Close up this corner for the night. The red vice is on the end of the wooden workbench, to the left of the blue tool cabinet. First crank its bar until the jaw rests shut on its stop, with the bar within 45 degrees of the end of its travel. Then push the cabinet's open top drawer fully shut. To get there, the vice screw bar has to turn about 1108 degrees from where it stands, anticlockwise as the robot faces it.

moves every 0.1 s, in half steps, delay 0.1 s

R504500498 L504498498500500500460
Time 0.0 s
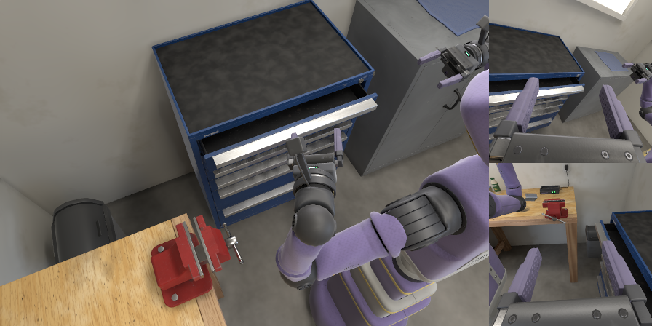C559 R606650399407507463463492592068e672689387 L529630343514509599595471489068e522682293

L495498507495500503460
L479496521486502507460
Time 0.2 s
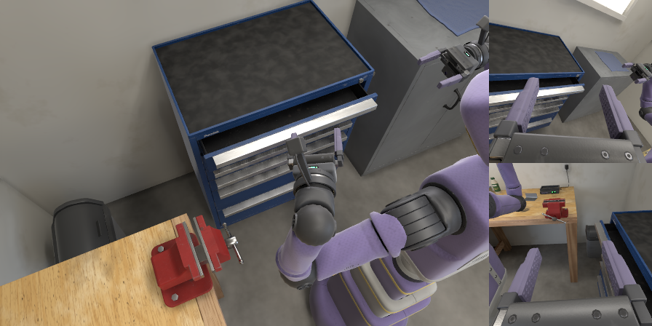C559 R606650399407507463463492592068e672689387 L528630344514512598596472490058e522681292

L462496537478504513460
L449500550473506518460
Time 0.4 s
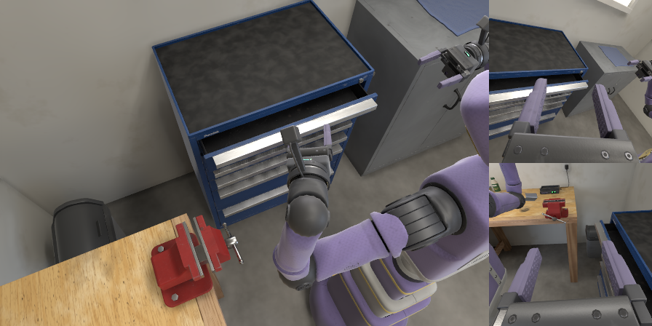C559 R606650399407507463463492592068e672689387 L524630348515519597596475490037e521675291

L439506562474508520463
L434516569476510519500
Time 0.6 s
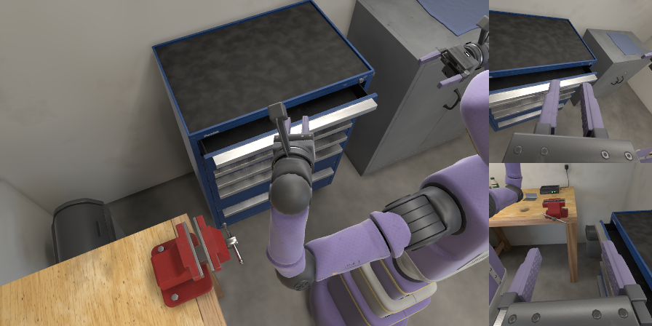C559 R606650399407507463463492592068e672689387 L516631357517533593598483488001e519667290

L434530569484510517500
L435540568493508517500
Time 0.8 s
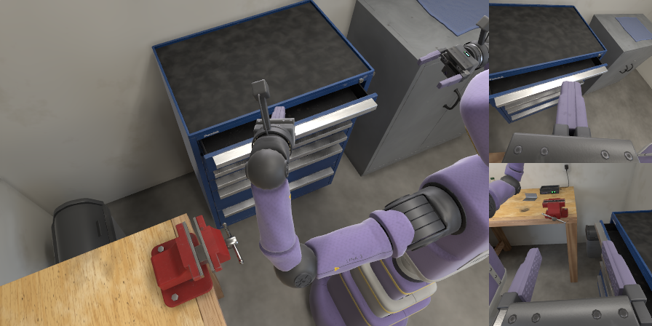C559 R606650399407507463463492592068e672689387 L510634363519538590598486485000e519659289

L438550564500508513500
L443560560505506511500
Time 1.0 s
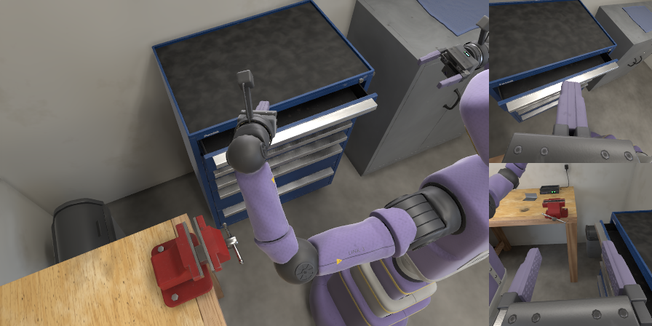C559 R606650399407507463463492592068e672689387 L501641372521540589598492481000e519654290

L447568555512502510500
L453574550517498507500
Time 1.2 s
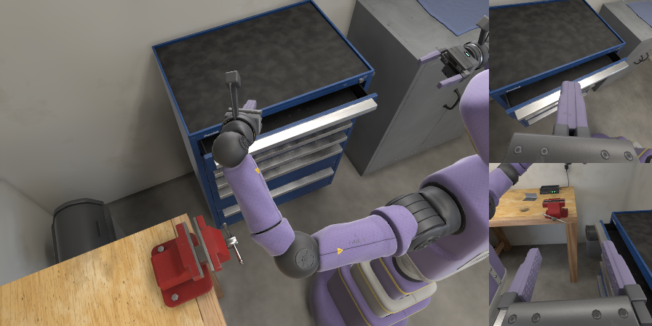C559 R606650399407507463463492592068e672689387 L497647376521537590598495480000e519651292

L458582541520492504500
L464588531521486503500
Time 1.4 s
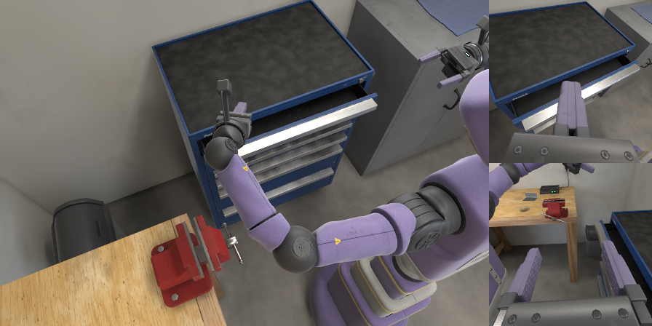C559 R606650399407507463463492592068e672689387 L491659382517529594598498483000e518652294

L470592520521478503500
L476588505521470503500
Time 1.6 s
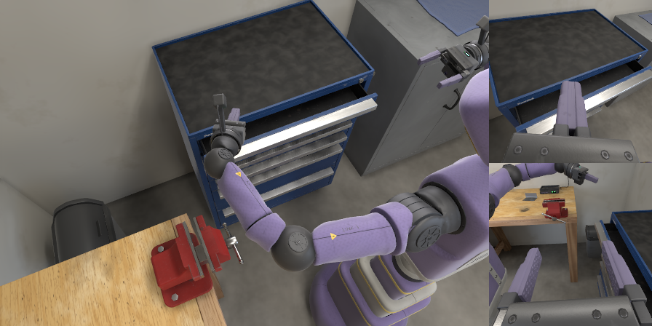C559 R606650399407507463463492592068e672689387 L488666384511523597599500489000e518655294

L483580493517466503500
L489570483512464501500
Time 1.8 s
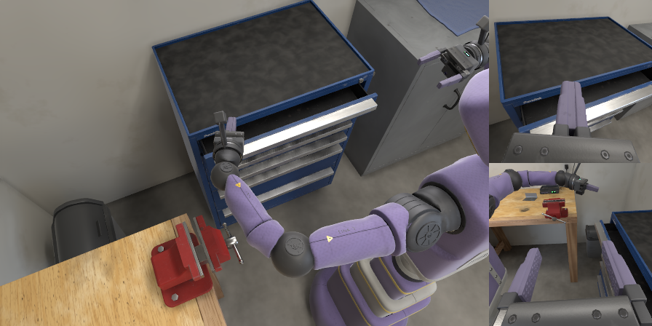C559 R606650399407507463463492592068e672689387 L485676384499517599600501501000e518660291

R504498498 L497558475509462500500
L500550469505462502500
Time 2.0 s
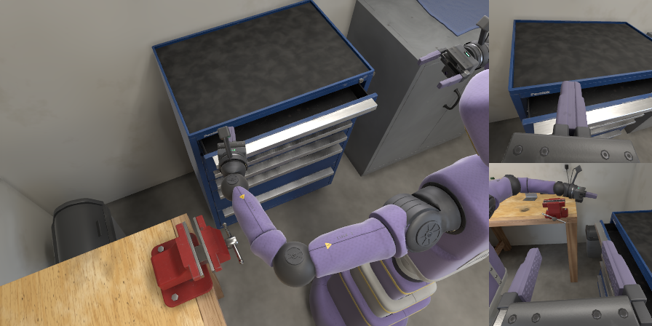C559 R606650399407507463463492592068e672689387 L484684381481513597598501519000e520666287

L502540468503464501500
L504534467500464500500
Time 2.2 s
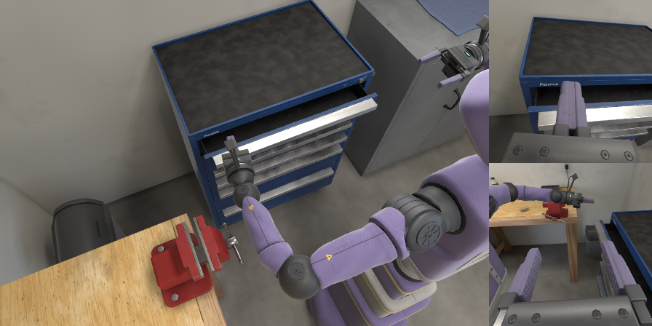C559 R606650398407507463463492592068e672689387 L484688379471512595596501529000e523673284

L505530464499464498500e531560478
L505526460499464498500
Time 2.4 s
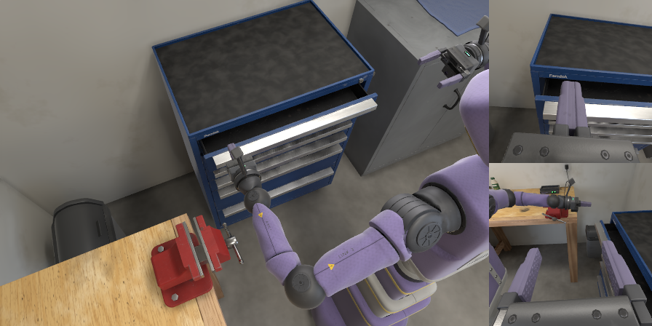C559 R606650399407507463463492592068e672689387 L484691375458512590591501542000e526680281

L506524459497462499500
L506520459496462497500
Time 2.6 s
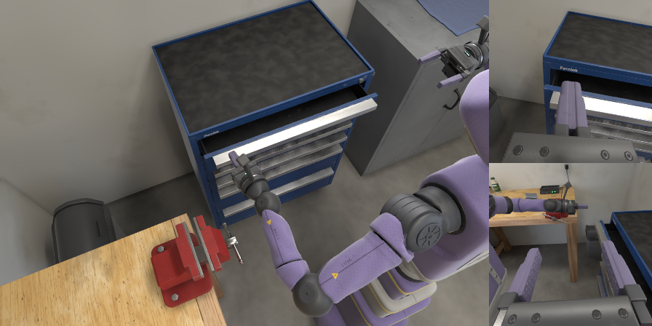C559 R606650399407507463463492592068e672689387 L485694371446513583584501555000e531687279

L506518459496464497500
L506518457496464497500
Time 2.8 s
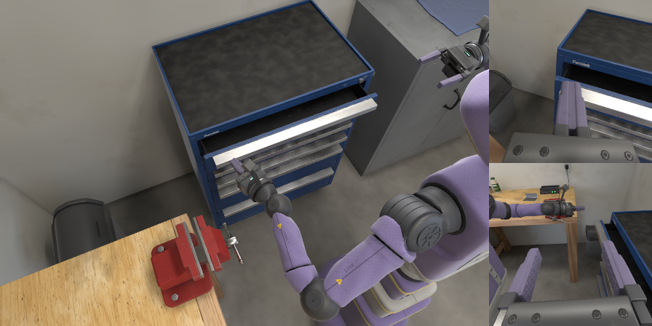C559 R606650399407507463463492592068e672689387 L485697366435515574575501566000e535691278

L506516454497464495500
L508514454497464495500
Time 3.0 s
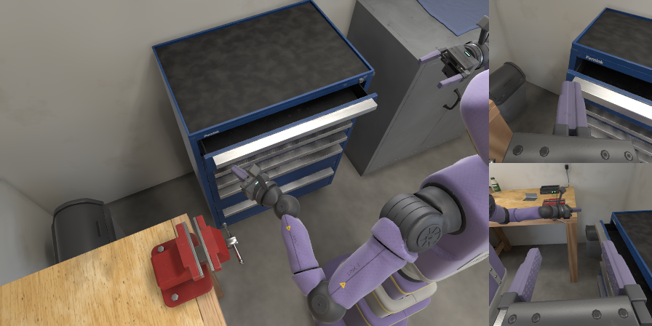C559 R606650399407507463463492592068e672689387 L486698361426517564566500576000e539696277

L508512454497464495500
L508510454496462493500
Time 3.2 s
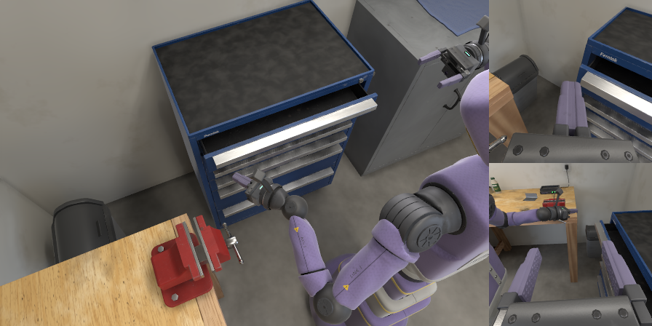C559 R606650399407507463463492592068e672689387 L487700355416520550551500586000e542699278

L510510453496462493500
L509510451496464493500
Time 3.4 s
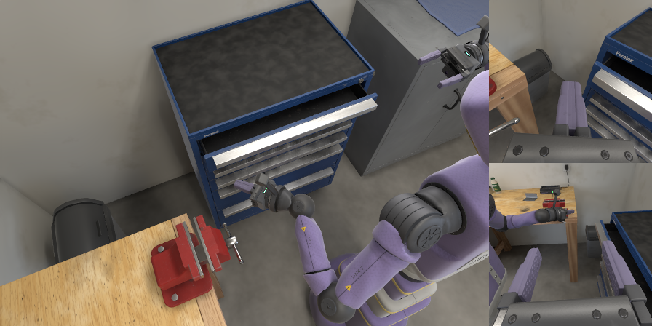C559 R606650399407507463463492592068e672689387 L488701351412523541542500591000e545702279

L508508449496464493500
L510508448497464495500
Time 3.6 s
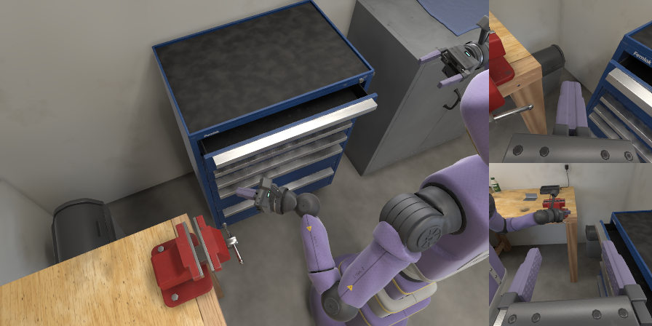C559 R606650399407507463463492592068e672689387 L489702346408526528529500596000e547704280

L510508448499462494500
L510506448498462492500
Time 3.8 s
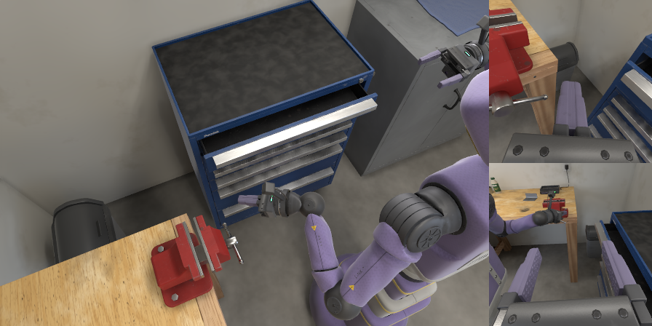C559 R606650399407507463463492592068e672689387 L490703340405528515516500599000e549706281

L510506453498466492500e513520522
L508504458500472496500
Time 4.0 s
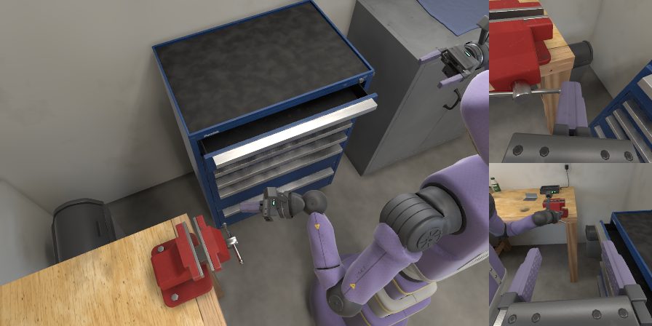C559 R606650399407507463463492592068e672689387 L491704334405532500500500600000e551708283

L505502466501476497500
L505502475499482498500
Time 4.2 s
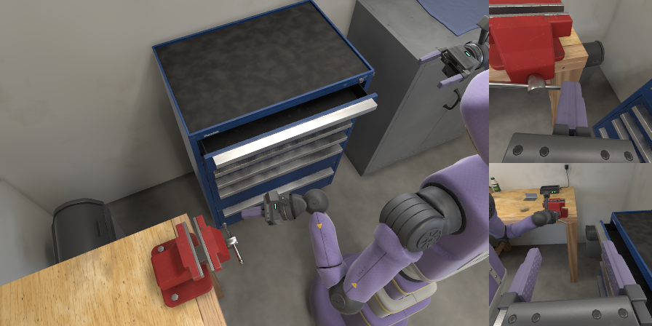C559 R606650399407507463463492592068e672689387 L492704331406532494493500600000e552709284

L504502485499490498500
hold
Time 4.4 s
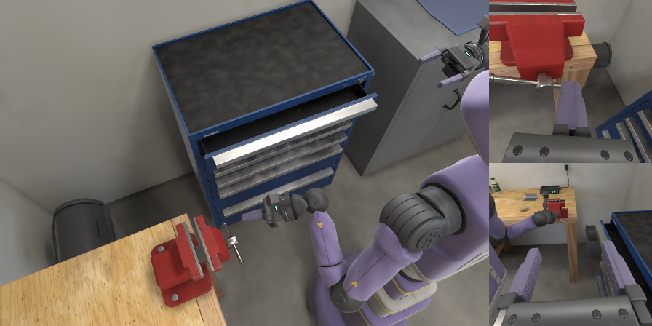C559 R606650399407507463463492592068e672689387 L492705330406533490489500599000e552710285

hold
L501498497
hold
L501498493
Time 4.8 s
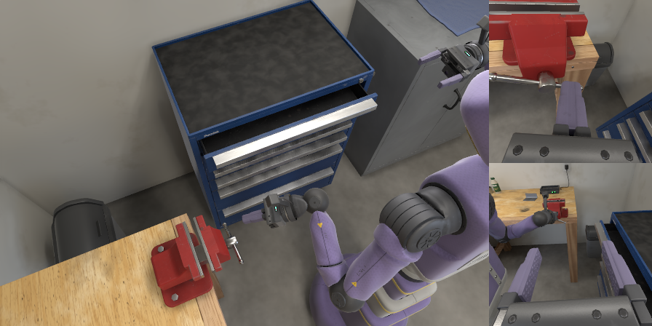C559 R606650399407507463463492592068e672689387 L492705330406533490489500599000e552710285

L496498479
L490496462
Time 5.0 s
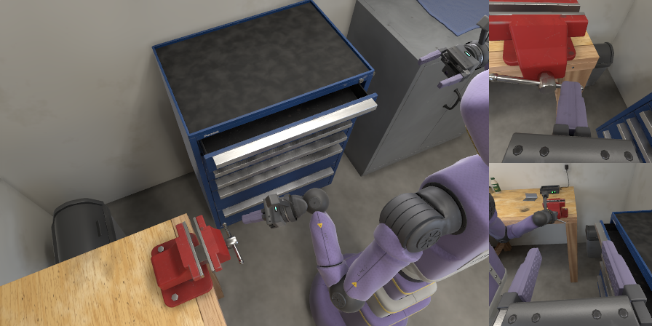C559 R606650399407507463463492592068e672689387 L492705329406533490489500599000e553709283

L481496453
L475500450
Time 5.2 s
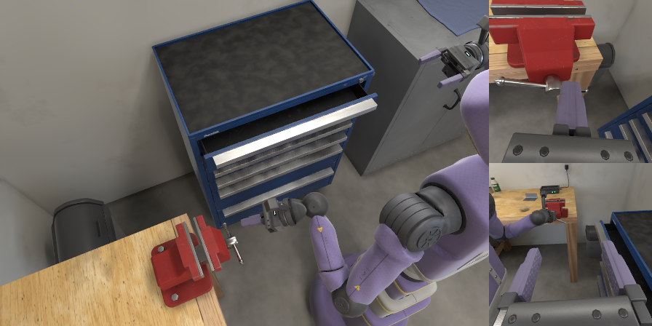C559 R606650399407507463463492592068e672689387 L490704324406533490489500599000e554707279

L474504448
L480508450
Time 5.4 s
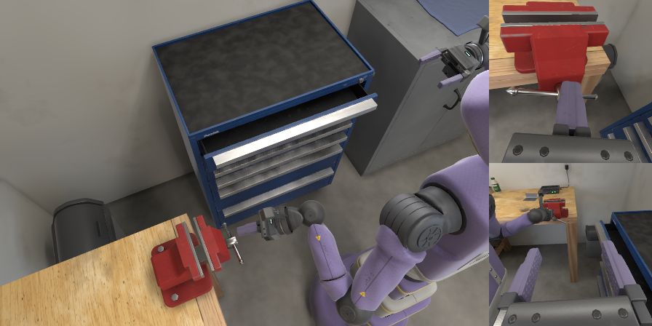C559 R606650399407507463463492592068e672689387 L486705317406533490489500599000e556705274

L490514453
L501520457
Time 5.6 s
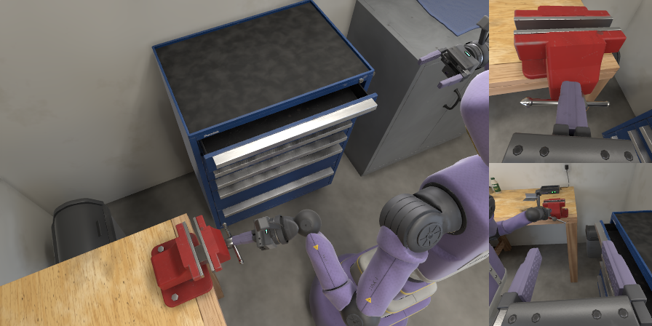C559 R606650399407507463463492592068e672689387 L485706313406533490489500599000e559704271

L507532461
L509546464
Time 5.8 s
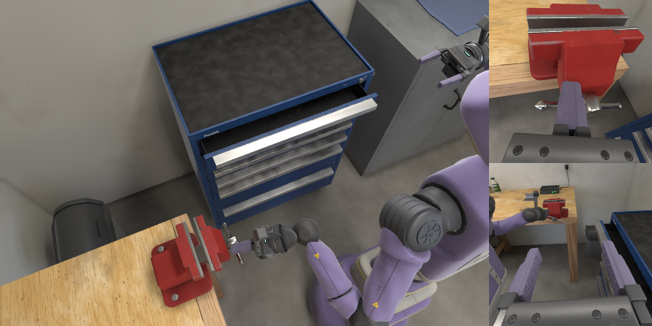C559 R606650399407507463463492592068e672689387 L485709309406533490489500599000e563703268

L508564471
L503580483
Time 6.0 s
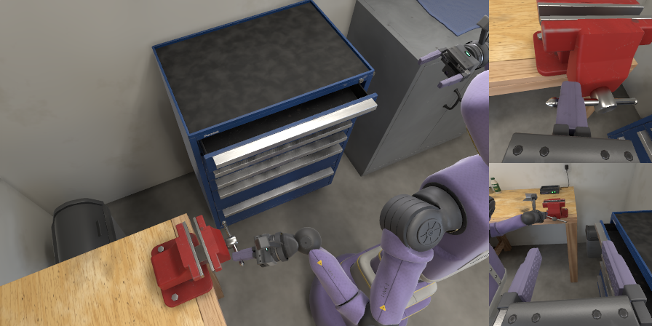C559 R606650399407507463463492592068e672689387 L486716305406532490489500599000e567703267

L493590508
L485590537
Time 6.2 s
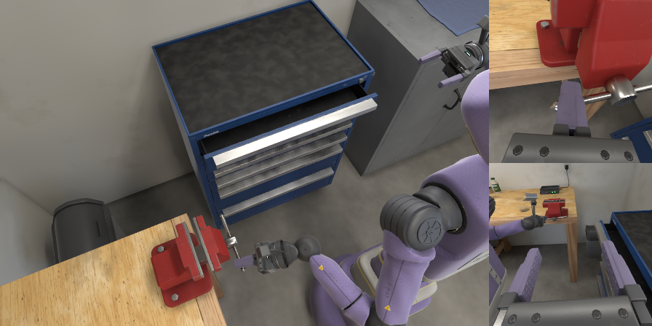C559 R606650399407507463463492592068e672689387 L485723305406532490489500599000e569706271

L477570565
L472540588
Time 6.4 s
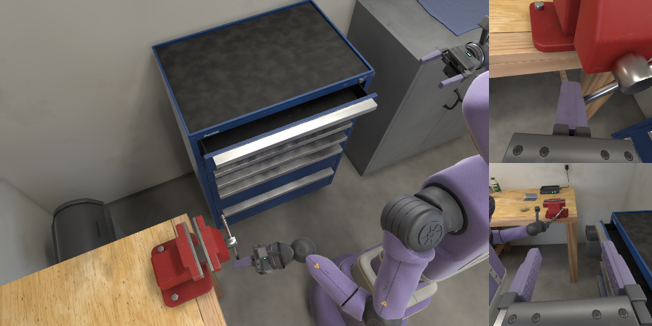C559 R606650398407507463463492592068e671689387 L483732310406532489489500599000e566710278

L472500597e459528583
L476464595
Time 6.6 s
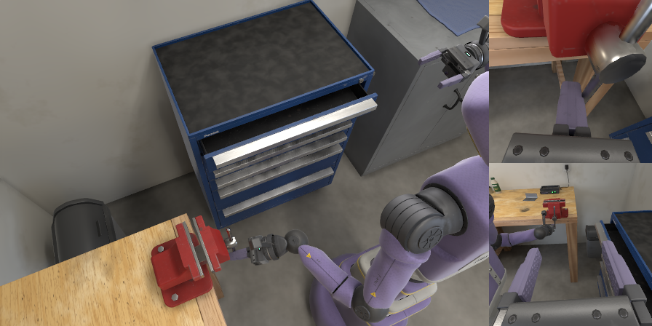C559 R606650398407507463463492592068e671689387 L479734321406533489488500599000e561714286

L483430582
L493404557500502500500
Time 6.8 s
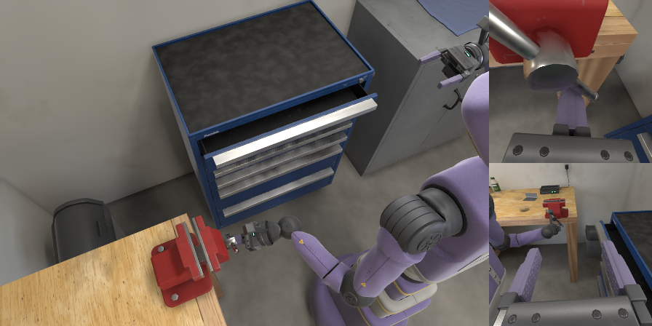C559 R605650398407507463463492592068e671689387 L477730328406533489488500599000e557714293

L504394516
R504498494 L511396477
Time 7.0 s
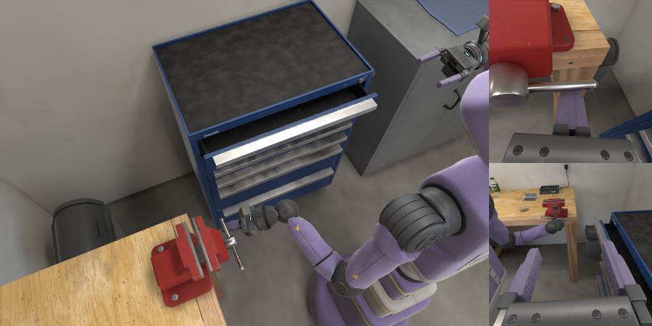C559 R606650399407507463463492592068e672689387 L476718333407534489488501599000e554713294

L519410444
R504498496 L525434420
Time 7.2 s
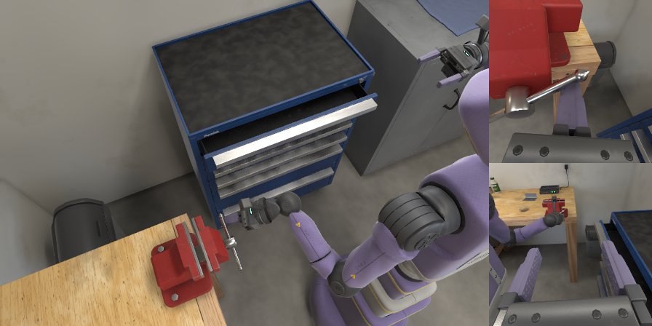C559 R606650399407507463463492592068e672689387 L478711330407534490489500599000e554712289

L527472406
L526508400e566486434
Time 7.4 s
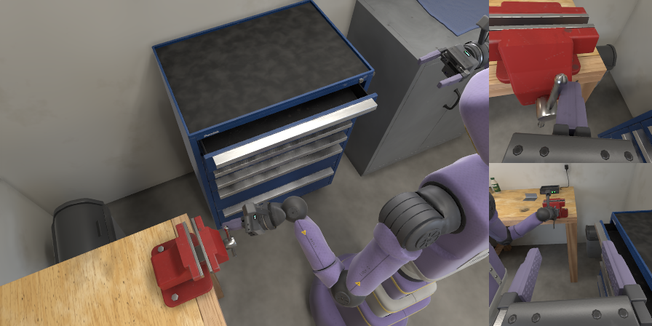C559 R606650399407507463463492592068e672689387 L481706319406534491490500599000e558710281

L523542406e577490448
L516572425e569496472
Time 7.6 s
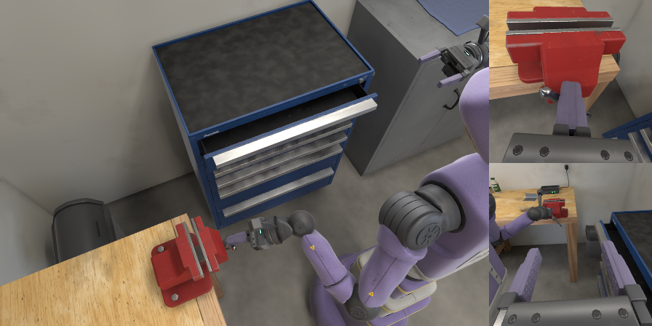C559 R606650399407507463462492592068e672689387 L484710309406533490490500599000e567708275

L505594460
L494600501
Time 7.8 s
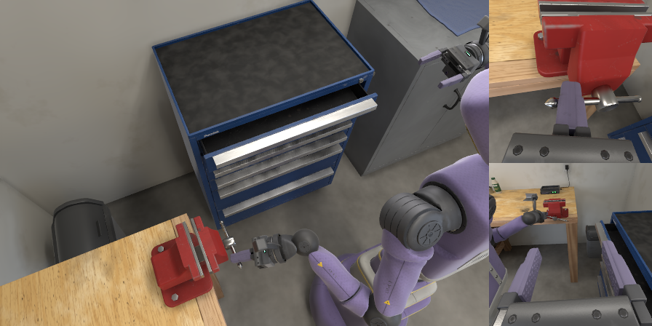C559 R606650398407507463462492592068e672689387 L484717304406533490489500599000e573709274

L485594537
L478576564
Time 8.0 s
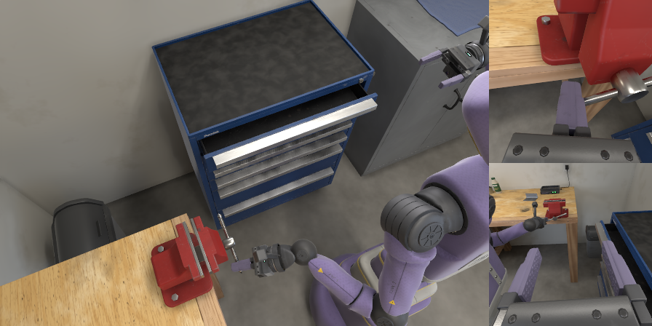C559 R606650398407507463463492592068e671689387 L483727305406532489489500599000e573712280

L476544586
R499500498 L472508597
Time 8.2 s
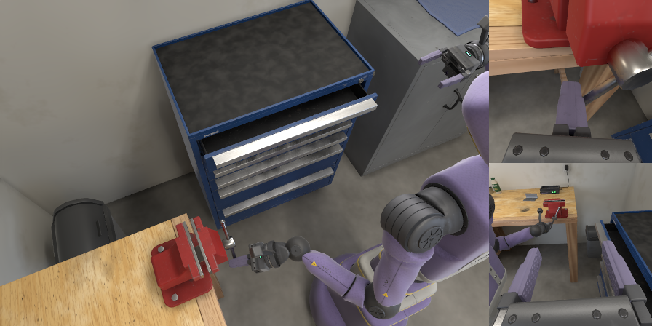C559 R606650399407507463463492592068e671689387 L480734313406533489488500599000e569716288

L475468597
L481436588
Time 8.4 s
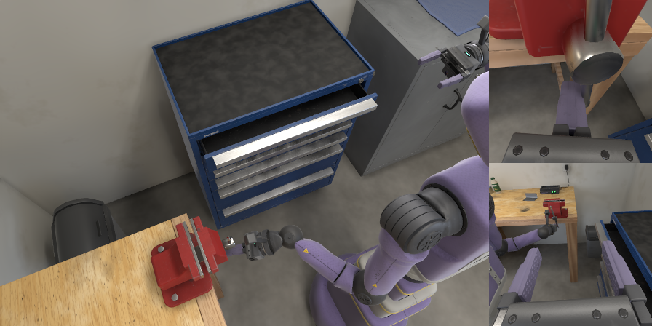C559 R605650398407507463463492592068e671689387 L476733325406533488488501599000e564717295

L492408560e465498542
L500394522e472494520
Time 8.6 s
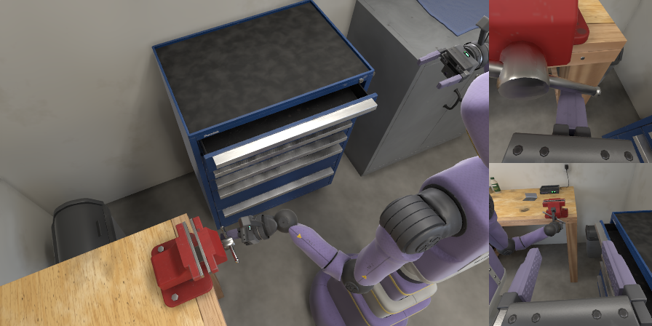C559 R605650399407507463463492592068e671689387 L475727331407534489488501599000e560717300

L511394481
L520404450
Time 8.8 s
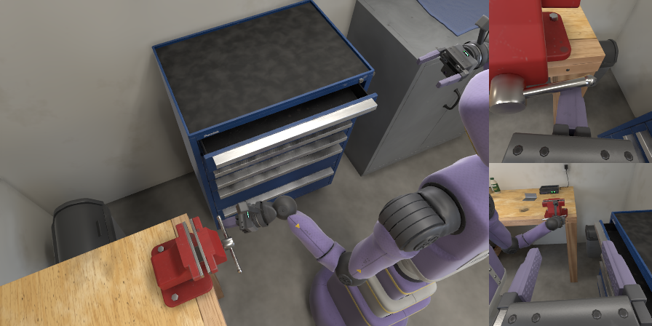C559 R605650399407507463463492592068e672689387 L475716332407534489488500599000e558716299

L524430423
R504498496 L525464407
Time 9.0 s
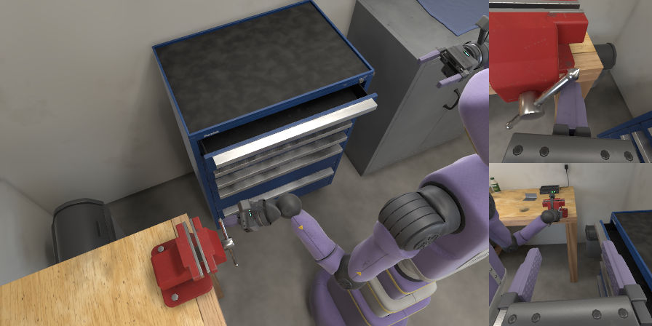C559 R606650399407507463463492592068e672689387 L478708326407534490489500599000e559715293

L526502400e554490433
L523536402e570490443
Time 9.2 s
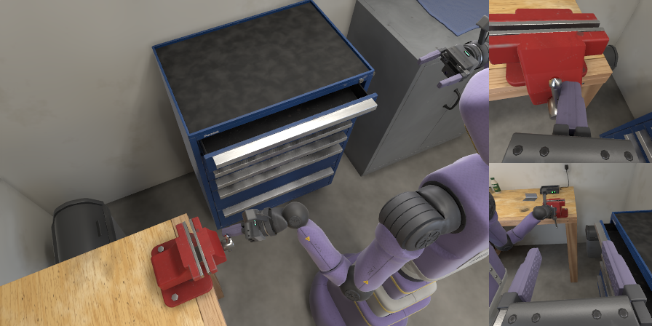C559 R606650399407507463463492592068e672689387 L481706317406534491490500599000e565714285

L515570421e566494467
L506592453e551502499
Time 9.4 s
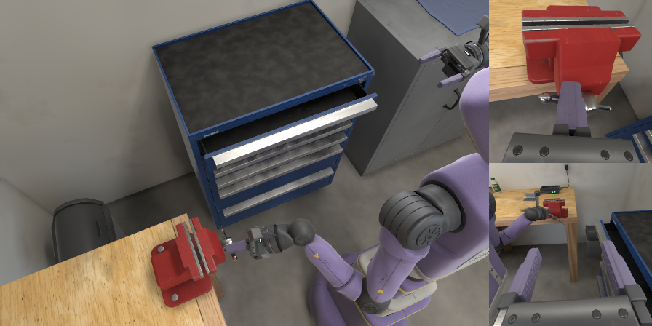C559 R606650398407507463462492592068e672689387 L483711307406533490489500599000e573713280

L496600496
L486596529
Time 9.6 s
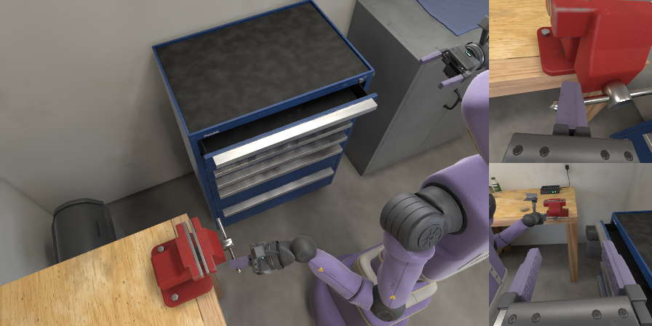C559 R606650398407507463463491592068e672689387 L483721303406532490489500599000e576714283

L478578560
L476552583
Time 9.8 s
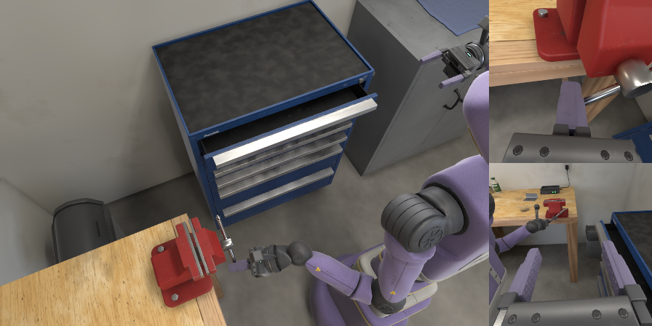C559 R606650399407507463463492592068e672689387 L480732309406532489489500599000e575717290

R499498498 L474514596
L474478600e460508578
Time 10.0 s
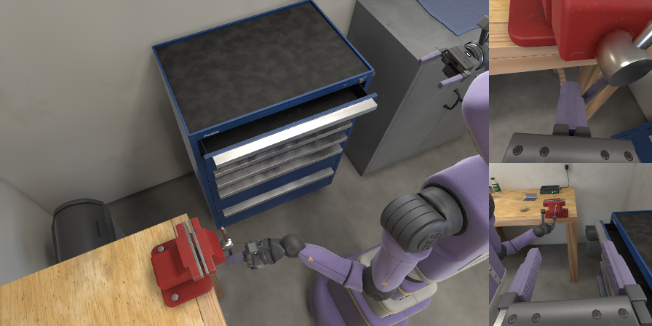C559 R606650398407507463463492592068e671689387 L477735318406533489488500599000e571718298

L479438588
L488410566
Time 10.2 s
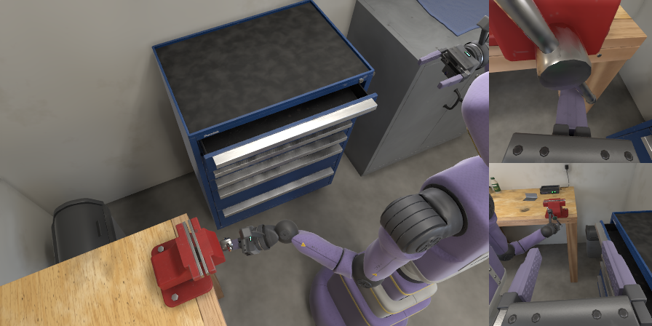C559 R606650398407507463463492592068e671689387 L474732326406533489488500599000e567719306

L499394530
L508394489
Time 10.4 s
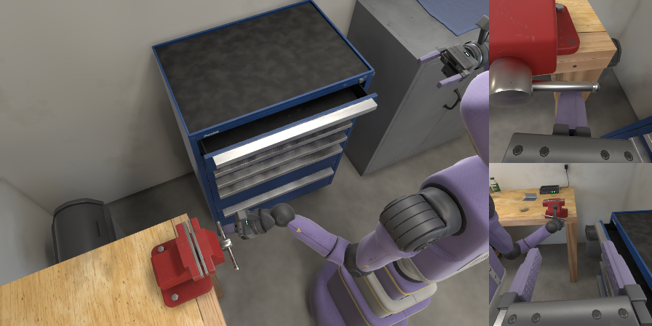C559 R605650399407507463463492592068e672689387 L473722332407534489488501599000e563718307

L517404454
L524424428e497496459
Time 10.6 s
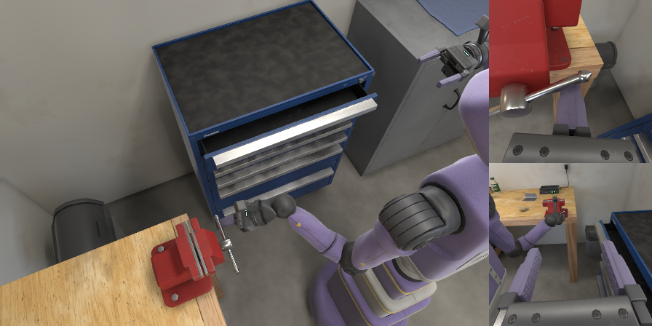C559 R606650399407507463463492592068e672689387 L475710328407534490489500599000e562718304

L526458409e519498444
L526492400e538496432
